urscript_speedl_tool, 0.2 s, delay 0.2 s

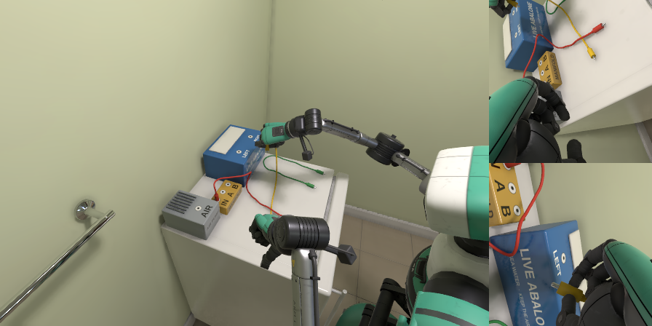R 78 530 754, -13 80 59, -99 -9 -10, 1, tips 19 35 106, 18 58 108, 6 45 62, -10 43 56, -22 42 51. L 38 521 313, -38 92 -7, -12 -13 -98, 14, tips 17 -26 107, 17 -67 108, 6 -43 74, -10 -40 66, -21 -39 60. Base. Camera 1553, -1 63 78, 100 1 0

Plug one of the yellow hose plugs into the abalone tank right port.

speedl(in_tool([-0.161, 0.036, 0.119, -0.08, -0.58, -0.15]), a=5) # right
rq_move(255) # right
set_thumb([0.000, 0.000, 0.000]) # right
set_index([0.000, 0.000, 0.000]) # right
set_middle([0.000, 0.000, 0.000]) # right
set_ring([0.000, 0.000, 0.000]) # right
set_little([0.000, 0.000, 0.000]) # right
speedl(in_tool([0.000, 0.000, 0.000, 0.00, 0.00, 0.00]), a=5) # left
rq_move(219) # left
set_thumb([0.000, 0.000, 0.000]) # left
set_index([0.000, 0.000, 0.000]) # left
set_middle([0.000, 0.000, 0.000]) # left
set_ring([0.000, 0.000, 0.000]) # left
set_little([0.000, 0.000, 0.000]) # left
set_base([0.000, 0.000, 0.00])
